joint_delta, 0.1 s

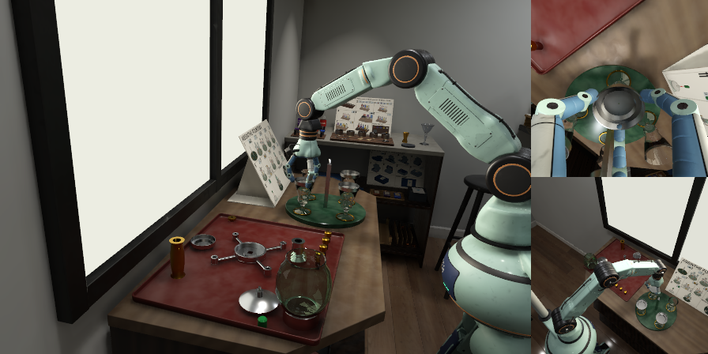R joints 23 41 76 2 58 39, 553 -234 140, 0 0 -100, 46 -89 0, 67, tips 0 -42 147, 35 20 146, -36 20 146. Torso joints 315. Base. Camera 352 1049 562, 25 -92 -31, -96 -27 4

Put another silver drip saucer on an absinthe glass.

R500501500500499500503t500497500i503501500m498502500 B500500500
